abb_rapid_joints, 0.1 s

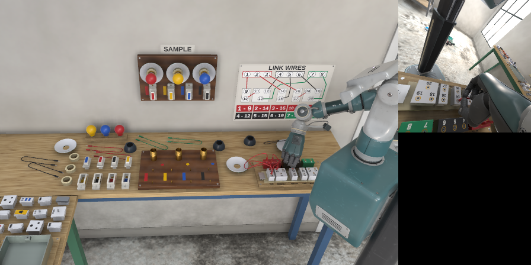R joints 89 70 -115 107 -55 65 81, 366 -221 915, -2 5 -100, -48 88 5, 0, tips 18 38 106, 19 54 108, 6 43 74, -10 40 66, -22 39 60. Torso joints 753. Base. Camera -174 769 1916, 59 -51 -63, -63 -77 3
MoveAbsJ [88.9,70.0,-114.8,107.2,-54.7,64.6,80.9], vmax, fine, tool0;
g_MoveTo 0.0;
Set_thumb [17.9,38.4,106.3];
Set_index [19.2,53.9,107.9];
Set_middle [5.9,43.2,74.0];
Set_ring [-9.6,40.4,66.4];
Set_little [-21.7,38.6,59.8];
Set_torso [752.9];
Set_base [0.0,0.0,0.0];

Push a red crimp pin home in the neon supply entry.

MoveAbsJ [88.8,70.0,-114.8,107.2,-54.7,64.6,80.9], vmax, fine, tool0;
Set_thumb [16.9,41.4,106.3];
Set_index [19.2,48.9,106.9];
Set_middle [5.8,43.3,74.4];
Set_ring [-9.6,40.4,66.5];
Set_little [-21.5,38.6,59.8];
